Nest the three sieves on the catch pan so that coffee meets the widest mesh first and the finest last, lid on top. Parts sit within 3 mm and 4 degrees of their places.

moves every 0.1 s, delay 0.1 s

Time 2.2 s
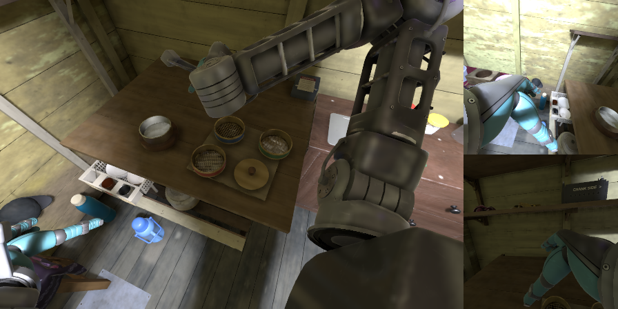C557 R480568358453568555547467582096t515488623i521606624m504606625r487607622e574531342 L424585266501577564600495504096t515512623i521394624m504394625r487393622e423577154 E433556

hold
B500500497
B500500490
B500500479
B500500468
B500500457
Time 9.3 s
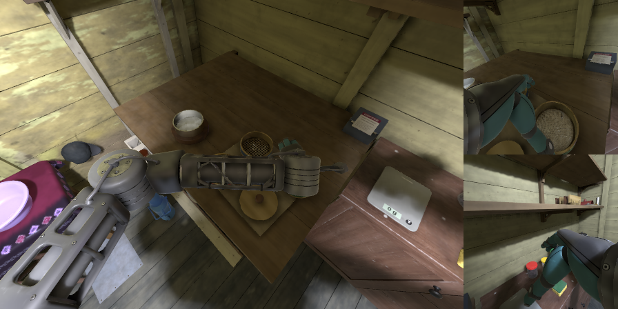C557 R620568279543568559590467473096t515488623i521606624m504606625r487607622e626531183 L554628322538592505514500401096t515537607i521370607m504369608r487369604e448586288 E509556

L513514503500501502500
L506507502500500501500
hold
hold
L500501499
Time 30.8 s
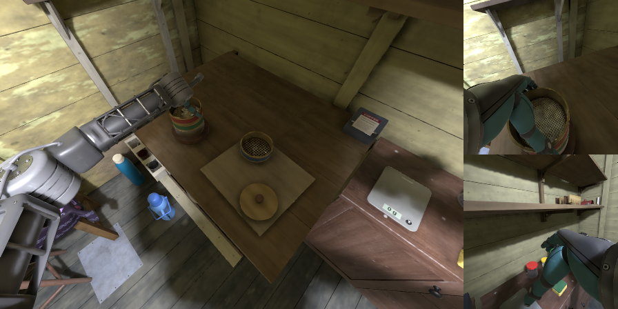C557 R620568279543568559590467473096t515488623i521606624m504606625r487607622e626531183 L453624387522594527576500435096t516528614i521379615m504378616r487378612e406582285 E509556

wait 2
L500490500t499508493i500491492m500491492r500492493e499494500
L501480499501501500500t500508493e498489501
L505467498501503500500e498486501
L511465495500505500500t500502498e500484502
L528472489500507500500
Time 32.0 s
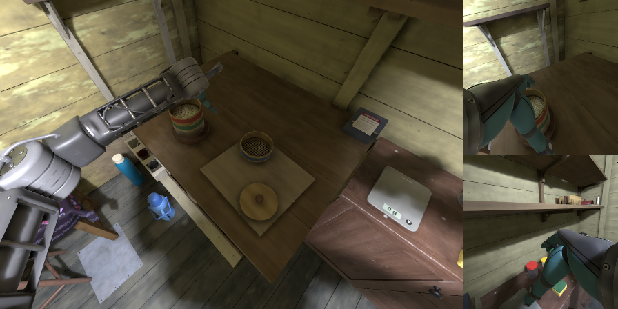C557 R620568279543569559590467473096t515488623i521606624m504606625r487607622e626531183 L476611377527593523564501423096t515536607i521370607m504369608r487370605e412577287 E509556

L550520479500508499500
L548523479500508499500
L547526479500508499500
L546527480500508500500
L545527481500507500500e526510502
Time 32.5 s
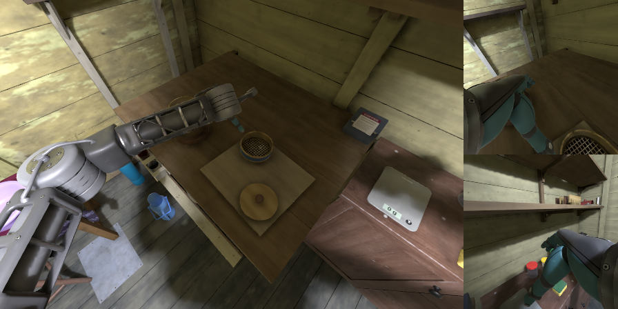C557 R620568279543569559590467473096t515488623i521606624m504606625r487607622e626531183 L503623366531593519551500414096t515536607i521370607m504369608r487370605e422583289 E509556

L545527481500507499500
L539524483500507499500
L533521486500506499500
L523515490500504500500
L516509494500503500500
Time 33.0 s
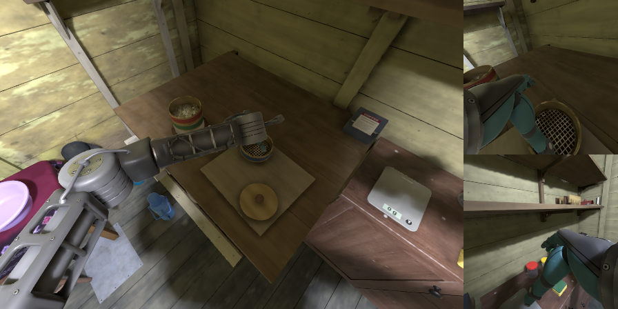C557 R620568279543568559590467473096t515488623i521606624m504606625r487607622e626531183 L521634359534593516542500409096t515536607i521370607m504369608r487370605e434588289 E509556

L507504497
hold
hold
L500500500
hold
L500504500
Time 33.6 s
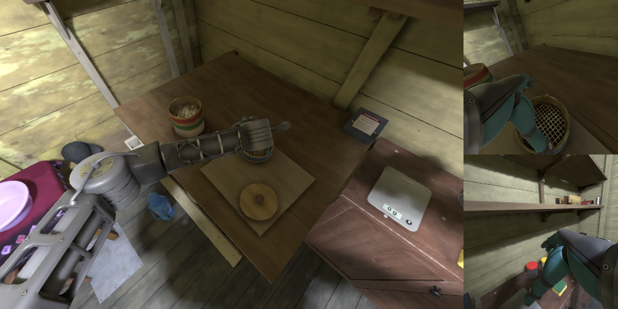C557 R620568279543568559590467473096t515488623i521606624m504606625r487607622e626531183 L524636358534593515540500409096t515536607i521370607m504369608r487370605e435589289 E509556

L500510501
L500516501e502504499
L500519501e502505499
L500519501t500492507i500512510m500512510r500512510
L500516500t500488509
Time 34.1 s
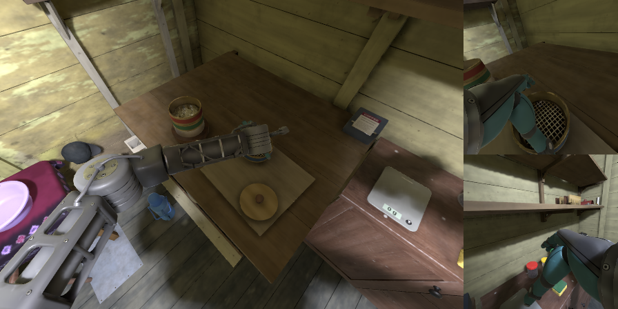C557 R620568279543569559590467473096t515488623i521606624m504606625r487607622e626531183 L524643358534593515540500409096t515535608i521373610m504372611r487372608e436591288 E509556

L500509499t500489508i500513509m500513509r500512509
L500504500t500494505i500513508m500513508r500512508
Lt500498502i499503502m500501500r500504503
Lt499499499i499502500m500498498
L500502499t498497500
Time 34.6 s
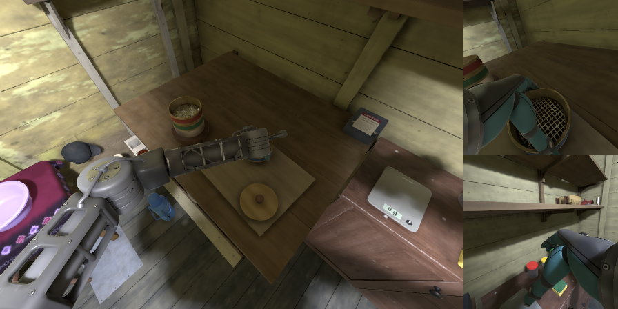C557 R620568279543568559590467473096t515488623i521606624m504606625r487607622e626531183 L524645358534593515540500409096t516528614i522383618m504382619r487385618e436592288 E509556

Lt498493503i499508503m500506502r501503501
L499500500t497495503i499510505m500507503
Lt497494503r501505502
Lt497494503i499510504
Lt497493503m500506502
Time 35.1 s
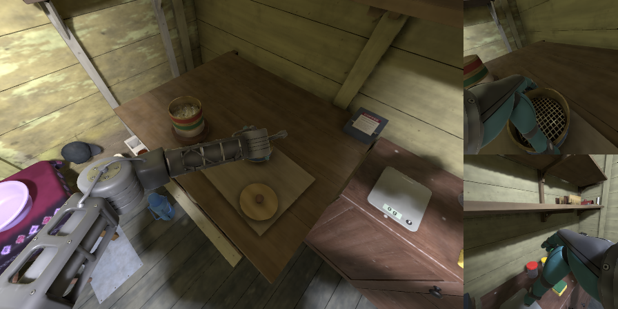C557 R620568279543568559590467473096t515488623i521606624m504606625r487607622e626531183 L524645358534593515540500409096t516524617i522384618m504383619r487386618e436592288 E509556

Lt497492503i499511504r501505502
L499500500
L499492500500499500500t497491503i499512505m500507502
L498482500500497500500
L493467503500496500500t498490504i499513505m501508502r500507502
L485459507500494500500t498489504i499514505e490480504
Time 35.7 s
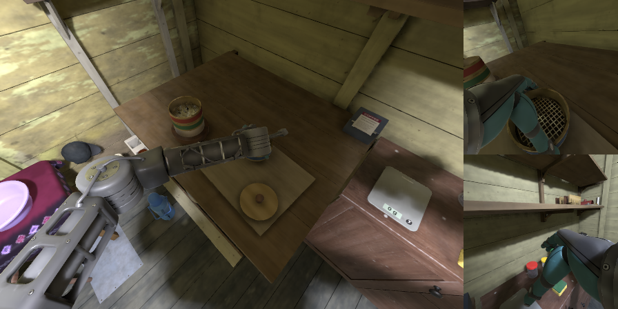C557 R620568279543568559590467473096t515488623i521606624m504606625r487607622e626531183 L523638358533593516543500410096t515523617i522384619m504383620r487386618e435590289 E509556

L473458512500494500500t498487504i499515505e483479504
L465461516500493500500e480481503
L460465518500493500500t497485505i499515505m501509502r501506502e476483501
L460465518500493500500
L458468519500493501500t497484505i499517505m501510502r501507502
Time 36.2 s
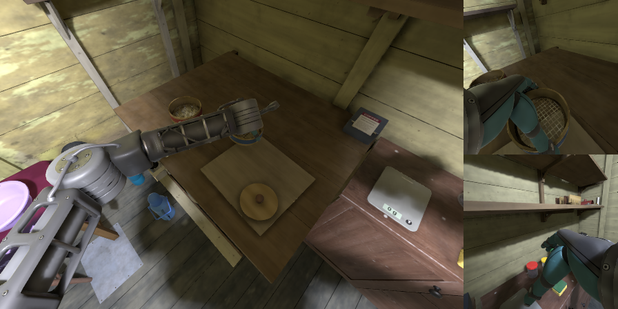C557 R620568279543568559590467473096t515488623i521606624m504606625r487607622e626531183 L508621365532593520553500415096t516523617i522384619m504384620r487387618e425580290 E509556

L456472519500493500500t497483506
L454478521500493500500t497481506i498517506
L452482522500493500500e477489496
L451487522500493501500t498479507i498518506m501511503
L449492522501493501500t499478507
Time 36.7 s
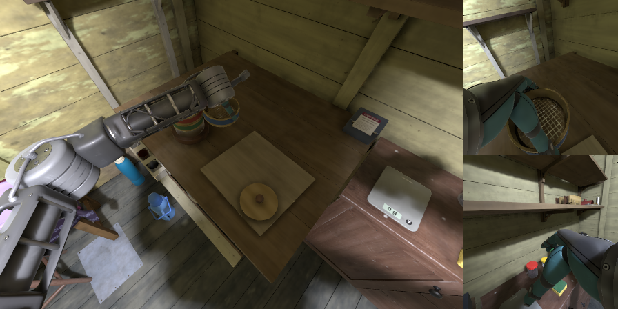C557 R620567279543569559590467473096t515488623i521606624m504606625r487607622e626531183 L482608376528593524564501423096t515524617i522385619m504384620r487387618e414575288 E509556

L450497522501493500500
L449500523500494500500t499475507i498519505m501511502r501507502
L450501523500494500500e486498496
L451501522501494500500t498473508i498520506m501512503r501508503e487498496
L457502519501494500500e490497497
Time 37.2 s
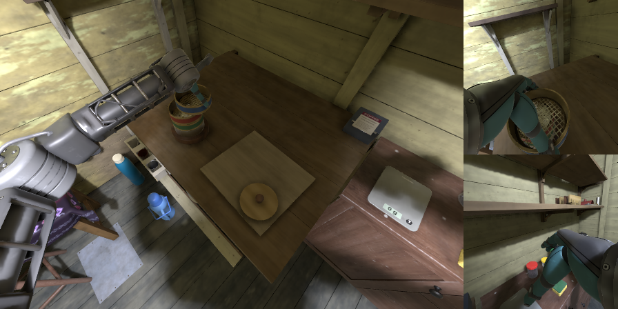C557 R620568279543568559590467473096t515488623i521606624m504606625r487607622e626530183 L459607386526593527571501429096t515523617i522386619m504385620r487387618e406575285 E509556

L464503516500495500500t498472507i498522506m501513502r501509503
L474501511500496500500t499470508r501509503
L483499508
L492501504
L497501501
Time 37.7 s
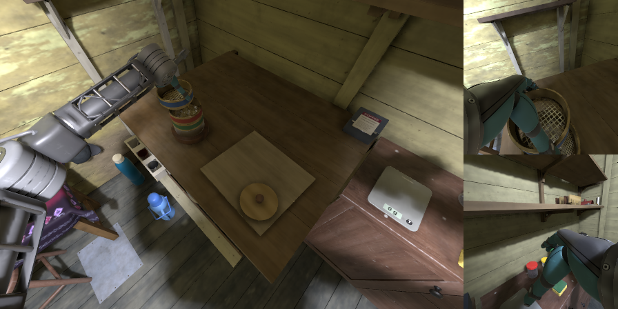C557 R620567279543568559590467473096t515488623i521606624m504606625r487607622e626531183 L444608392524593529575501434096t516524617i522386619m504385620r487388619e404575285 E509556

L500500500t497471508r501510503
hold
hold
hold
L507501495t496471508
L515503491
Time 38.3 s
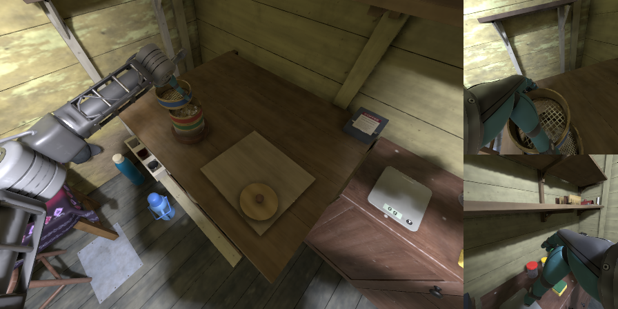C557 R620567279543569559590467473096t515488623i521606624m504606625r487607622e626531183 L444608392524593529575501434096t516524617i521386619m504385620r487388619e403575285 E509556

L519504488
L518504488499500500500
L512505492
L507507496
L503508499
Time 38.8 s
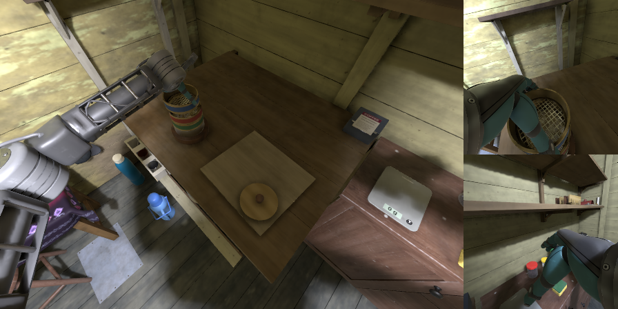C557 R620567279543568559590467473096t515488623i521606624m504606625r487607622e626531183 L452610388524593528575501434096t515524617i521386619m504385620r487388619e404576285 E509556

L501508499
L500508499
L500507499t496472508i499520506
L500504500
hold
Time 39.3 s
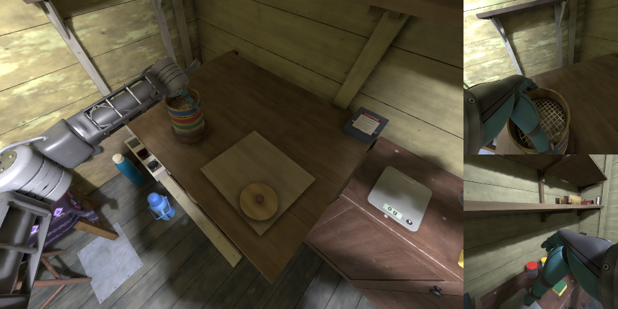C557 R620567279543569559590467473096t515488623i521606624m504606625r487607622e626531183 L453614387524593528575501434096t515524617i522386619m504385620r487388619e404578285 E509556

hold
hold
L500500500t500484506i499510503m501506501r500505502
Lt501500500i500500501m500500501r500501500
Lt500502499i500498499m500498499r500498499
Lt499504497i500497498m500496497r500496497
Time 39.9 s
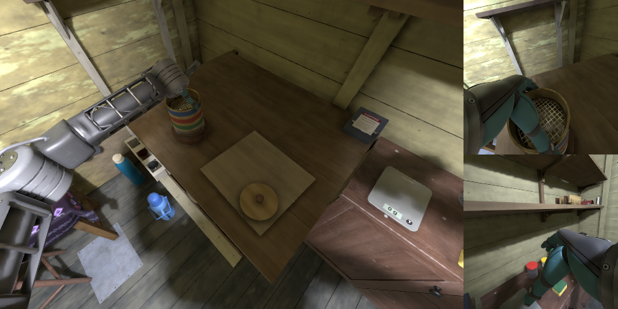C557 R620567279543568559590467473096t515488623i521606624m504606625r487607622e626531183 L452614387524593528575501434096t517525617i522384619m504384620r487387619e404578285 E509556

Lt499505496i500496495m500495495r500491493
Lt497503497i499495495
Lt499499499i499497497
Lt500498501i500499500r501499499
Lt501498501i500500501
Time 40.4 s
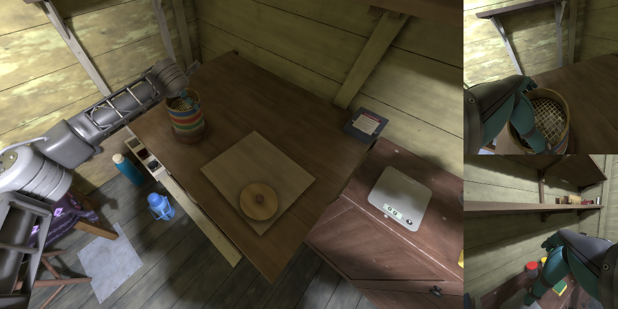C557 R620567279543568559590467473096t515488623i521606624m504606625r487607622e626531183 L452614387524593528575501434096t515528614i521379614m504379615r487378612e404578285 E509556

hold
hold
L500491500t500503498i500497498m500497498r500497498
L500480500
L502466498500504502500i500498498e499482501
L506461494500508503500t500496503i500508506m500506505r500506505
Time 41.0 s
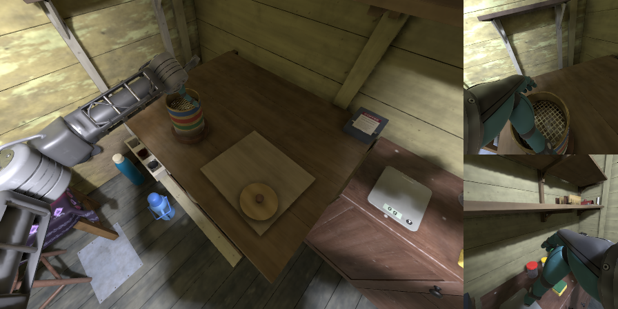C557 R620567279543569559590467473096t515488623i521606624m504606625r487607622e626530183 L453604387523593528573502432096t515531612i521377613m504376614r488376610e404574285 E509556

L515470482499513505500t500489508i500513509m500512509r500512509
L524487470499516506500t500488507i500514509m500513508r500512508
L532505461499516506500i500515507m500513506r500513507
L533515458499515506500i500515504m500513503r500513504
L535521458499514505500t500497502i500511502m500511502r500512502
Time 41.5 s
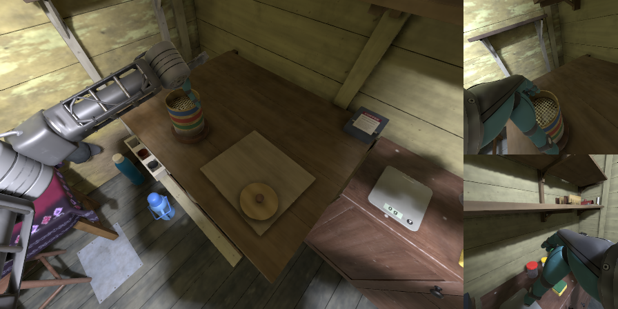C557 R620567279543569559590467473096t515488623i521606624m504606625r487607622e626530183 L465601372521595522555507417096t515518620i521398625m504395624r488394621e399572283 E509556

L534522458499514505500t500494503i500512500m500511501r500512500e496505498
L534522458498514505500t500490504i500512500m500513501r500512500
L534521458498514505500t500488503i500512500m500512500r500512500
L535522457498514505500t500490502i500513500m500512500r500512500
L535520457499514505500t500486500i500505500m500512500r500512500
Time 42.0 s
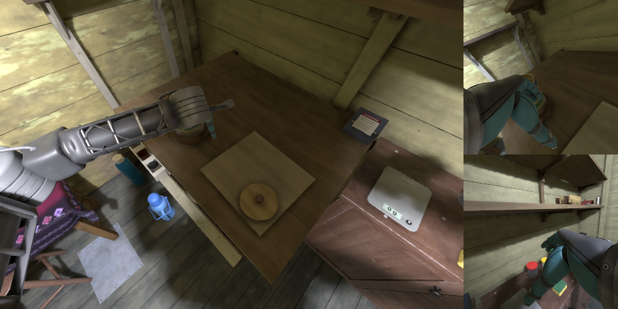C557 R620568279543569559590467473096t515488623i521606624m504606625r487607622e626531183 L484614349516598515530509405070t515503625i521420625m504416625r488416621e399577283 E509556

L535521458499514505500t500489500i500505500m500505500r500505500e510505504
L534522458499514505500t500490500m500505500r500504500e513504505
L535520458499514505500t500489500e516505506
L534521458499513505500t500497500i500502500m500502500e518508506
L535521458499513505500t501485499i500510499m500506499e522506507
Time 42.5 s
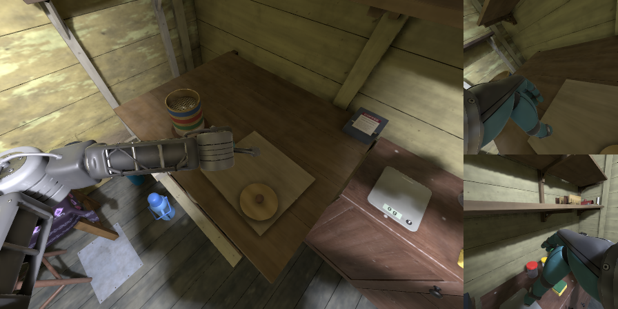C557 R620568279543569559590467473096t515488623i521606624m504606625r487607622e626531183 L500624329510599511509510401050t515488625i521423625m504423625r488422622e406580285 E509556

L535521458499514505500t500495500i500501500m500501500
L534521458499514505500t501486498i500505499m500503499
L533520458499513505500t500502500i500495500m500497500
L530518463499512504500
L525515469499510504500
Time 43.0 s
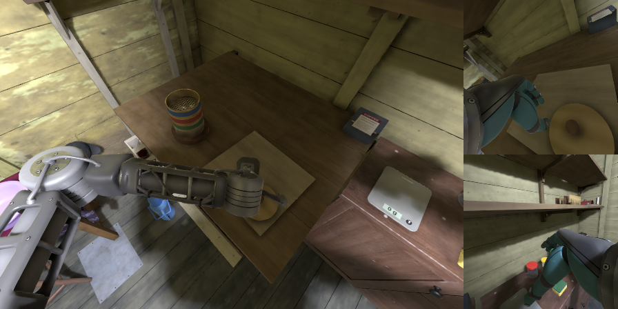C557 R620568279543568559590467473096t515488623i521606624m504606625r487607622e626531183 L518635307503600508483508402043t515482624i521424625m504423625r488422622e420584288 E509556

L517511478499507503500
L512507486500505502500e513501501
L506503493e505498501
hold
L500500500
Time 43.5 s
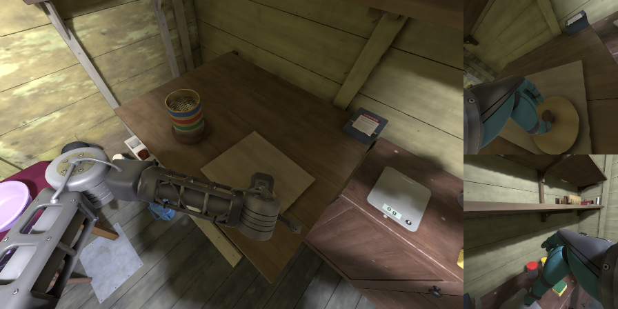C557 R620568279543568559590467473096t515488623i521606624m504606625r487607622e626531183 L522638302501600507477507403044t515483624i521424625m504423625r488422622e426585289 E509556

hold
hold
L499506501
L499512501t500495500i500504500m500504500r500505500
L499517500
L500518500t500495500i500504500m500504500r500505500
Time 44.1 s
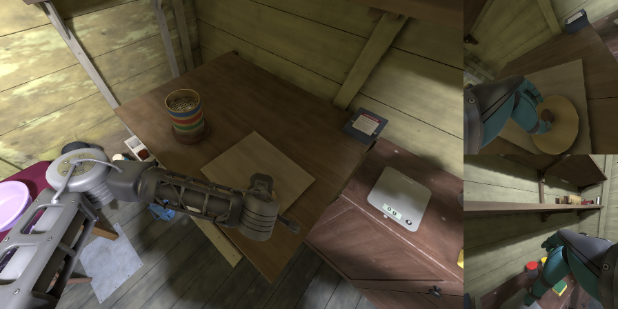C557 R620568279543568559590467473096t515488623i521606624m504606625r487607622e626531183 L522641302501600507477507403040t515480624i521426625m504425625r488425622e425587289 E509556

L500516500t500496500i500504500m500504500r500505500
L500511500t500496500m500504500r500505500
L500506500t500496500i500504500m500504500r500505500
Lt500496500i500503500m500504500r500505500
Lt500496500i500504500m500504500r500505500
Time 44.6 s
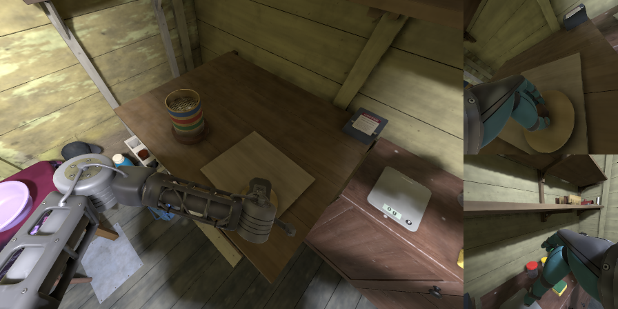C557 R620568279543568559590467473096t515488623i521606624m504606625r487607622e626531183 L522647302501600507477507403028t515474624i521432625m504431625r488433622e426590288 E509556

Lt500496500i500503500m500504500r500505500
Lt500495500i500503500m500504500r500505500
Lt500495500i500503500m500504500r500505500
Lt500498500i500503501m500504501r500505500
Lt500500499i500504500m500504500r500505500
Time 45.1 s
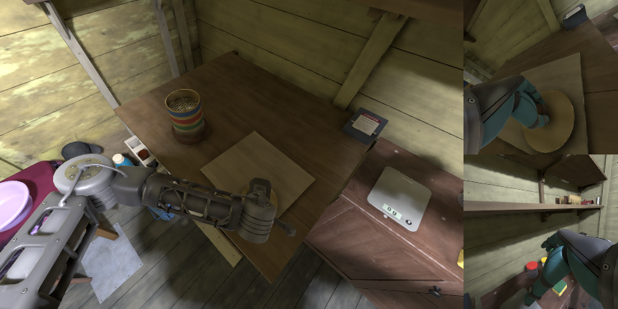C557 R620568279543568559590467473096t515488623i521606624m504606625r487607622e626531183 L522646302501600507477507403018t515470625i521436626m504438626r488442622e425590288 E509556

Lt500495498i500501499m500500499r499500500
Lt501487496i500503498m500501498
Lt501481495i499506498m500503499r500498500
L500495500i499509497m500505498
L500485500500498500500i499510497m501506498e501492502
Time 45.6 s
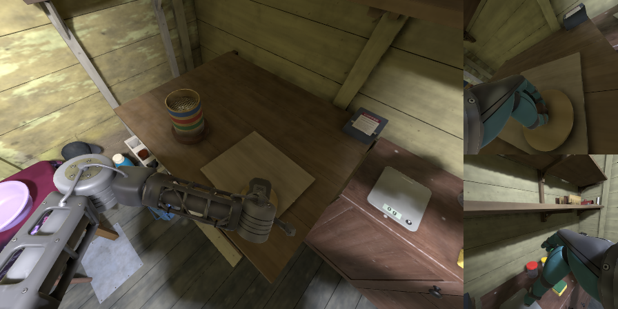C557 R620568279543569559590467473096t515488623i521606624m504606625r487607622e626531183 L522646302501600507477507403014t515466624i521436625m503437625r488442622e425590288 E509556

L496473506500496500500t501487496e498485503
L489463515500493500500e491481503
L478461525500492500500e482480501
L471465533500492500500e475481499
L467470538500492500500
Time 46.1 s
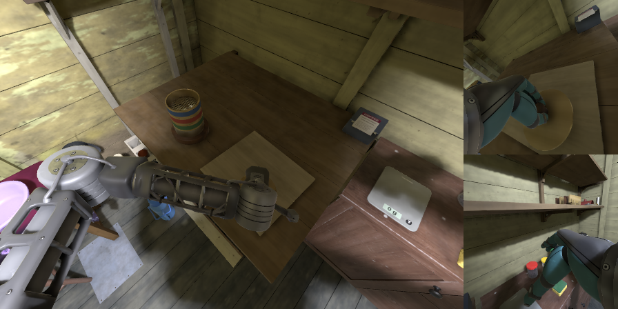C557 R620568279543568559590467473096t515488623i521606624m504606625r487607622e626531183 L514630311501600507488507401014t515467624i521436625m504437625r488442622e419581289 E509556

L466472540500492500500
L465472541500491500500
L465473541500491500500
L465473540500492500500e479486494
L466472539500492500500e484485495
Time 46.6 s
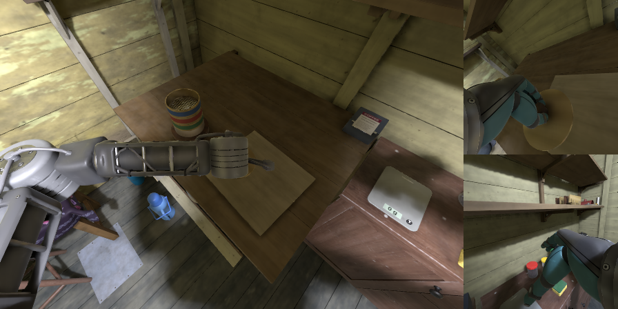C557 R620567279543568559590467473096t515488623i521606624m504606625r487607622e626530183 L498617329500600507501507400014t515466624i521436625m504437625r488442622e407575286 E509556

L466472540500492500500e486487496
L466475541500492501500e490489496
L464477541500492501500e490491496
L464480542501492500500e493492497
L463484543501491500500e494492497
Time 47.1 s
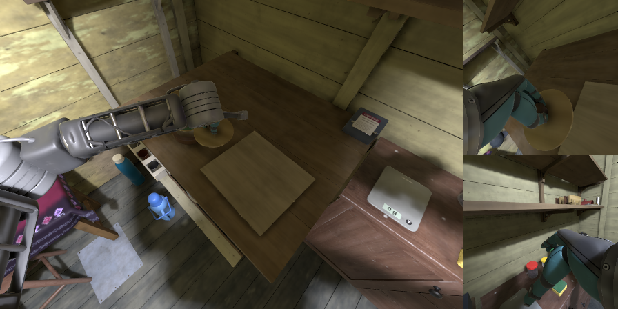C557 R620568279543568559590467473096t515488623i521606624m504606625r487607622e627531183 L480605349499600506515506401014t515466624i521436625m504437625r488442622e401570284 E509556

L462488544500491500500
L462490544500492500500
L462495545500492500500i500510497m500507497
L461499545501492500500
L461501544501492500500
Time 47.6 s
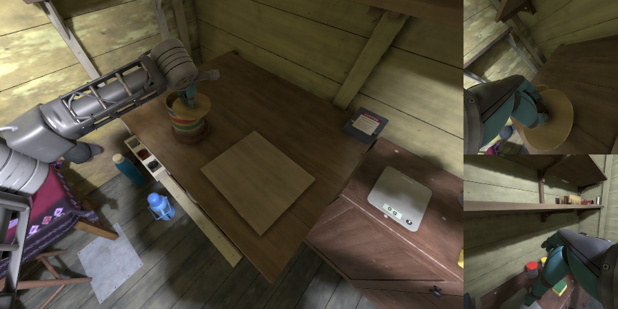C557 R620568279543568559590467473096t515488623i521606624m504606625r487607622e626531183 L461600371498600506529506405014t515467624i521437625m504438625r488442622e402568284 E509556

L464502541501492500500
L470502536500493500500e516496506
L476502529500495501500
L483500520501497501500
L491501511501498500500
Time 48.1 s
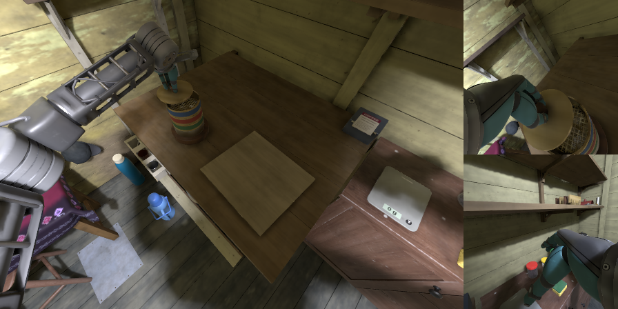C557 R620568279543568559590467473096t515488623i521606624m504606625r487607622e626531183 L444601389497600505540506409014t515467624i522437625m504438625r488442622e409567286 E509556

L496500505
hold
hold
hold
L508502495
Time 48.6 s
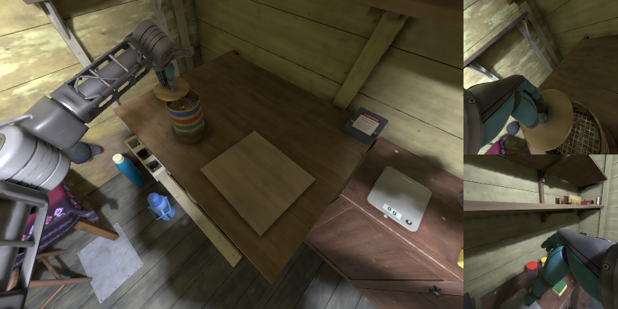C557 R620568279543569559590467473096t515488623i521606624m504606625r487607622e626531183 L443601391497600506541506409014t515467624i522437625m504438625r488442622e410567287 E509556

L515505490501500499500
L521507486501500498500
L519508486
L514507490500500499500
L508507495
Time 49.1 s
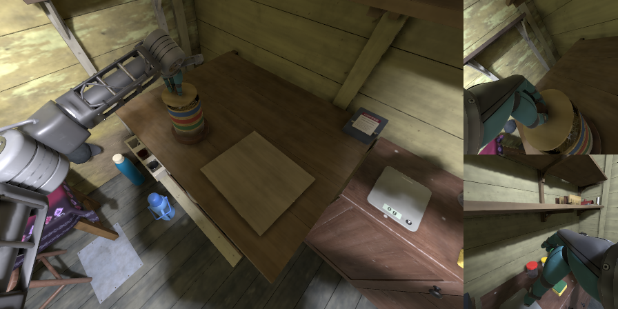C557 R620568279543569559590467473096t515488623i521606624m504606625r487607622e626531183 L451604386499600507541507409014t515467624i522437625m504438625r488442622e408570286 E509556

L503507498
L501508499
L500509500
L499508500
hold
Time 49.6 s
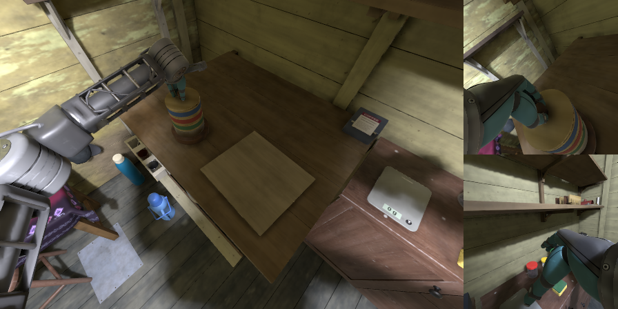C557 R620568279543568559590467473096t515488623i521606624m504606625r487607622e626531183 L452608385500600507541507409014t515467624i522437625m504438625r488442622e408571286 E509556

hold
L500503500
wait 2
Lt500494499i499505499m500503499
Lt501500500i500500501m500501500
Lt500502500i500498500m500498500r500498500
Lt500504500i500496500m500496500r500495500
Lt500510500i500492499m500492500r500487500
Lt499512501m500493500r500490500
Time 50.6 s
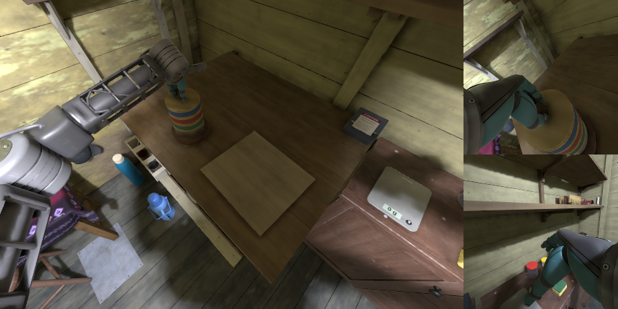C557 R620568279543568559590467473096t515488623i521606624m504606625r487607622e626531183 L452608385500600507541507409025t516471623i522430625m504431625r488432622e408571286 E509556

Lt499513501i500497500r500493500
Lt499512501
L500499499501500500500t499522500i499490500m500489500r500488500
L500491498502500500500t499523499
L500480494504500499500t500520499i500492500e491490497
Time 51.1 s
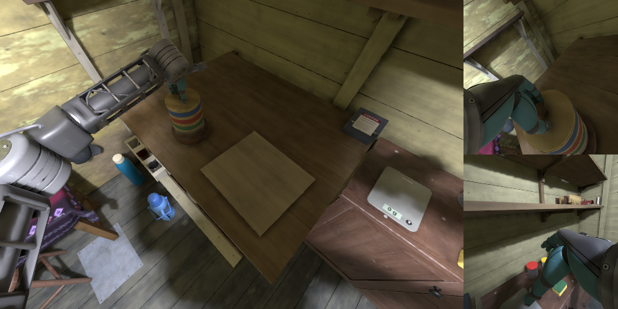C557 R620568279543569559590467473096t515488623i521606624m504606625r487607622e626531183 L452607385500600508542507409057t515492624i521420625m503420625r488420622e407571286 E509556

L499468488506500499500t500502500
L496469475508500499500t500493501
L495477461508500499500t500491501
L494485452508500499500
L494488450508500499500t500497500e461499477
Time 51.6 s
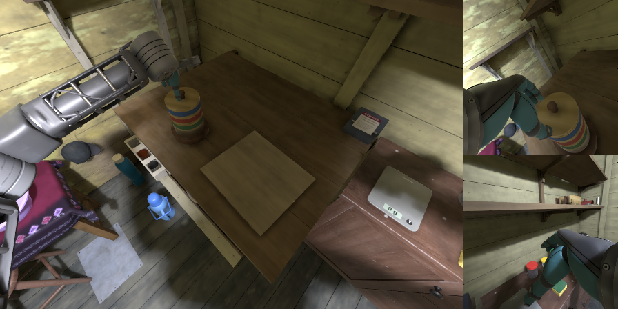C557 R620567279543569559590467473096t515488623i521606624m504606625r487607622e626531183 L450593369502597523542520411057t515490624i521418625m503418625r488418622e393567279 E509556

L495490454507500499500e468498479
L496492461505500499500e475498482
L497495471503500500500
L497496480502500500500
L499498489501500500500
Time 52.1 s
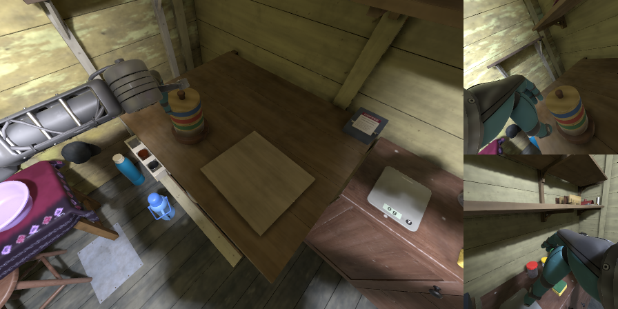C557 R620568279543569559590467473096t515488623i521606624m504606625r487607622e626531183 L449590354502595530542527413056t515489624i521418625m503418625r488418622e381568271 E509556

L499499495
L500500499500500500500
hold
hold
hold
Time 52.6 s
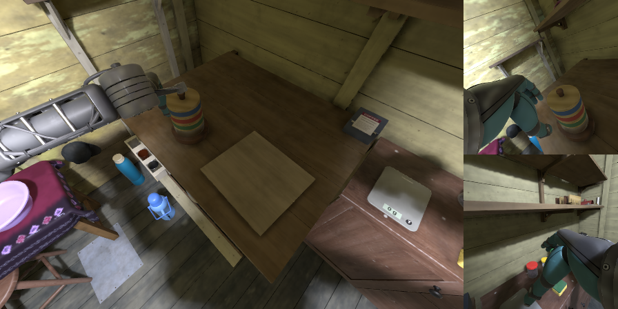C557 R620568279543568559590467473096t515488623i521606624m504606625r487607622e626531183 L449590353502595531542527413056t515489624i521418625m503418625r488418622e380568270 E509556

hold
hold
hold
hold
hold
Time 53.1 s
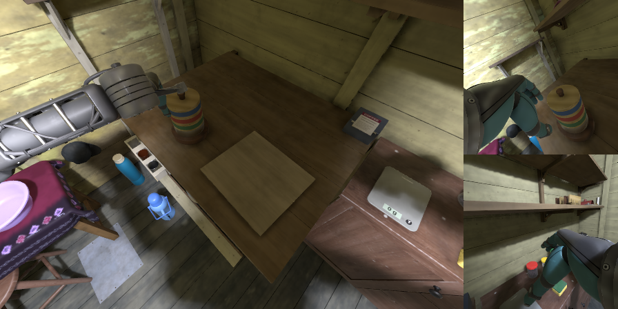C557 R620568279543568559590467473096t515488623i521606624m504606625r487607622e626531183 L449590353502595531542527413056t515489624i521418625m503418625r488418622e380568270 E509556

done
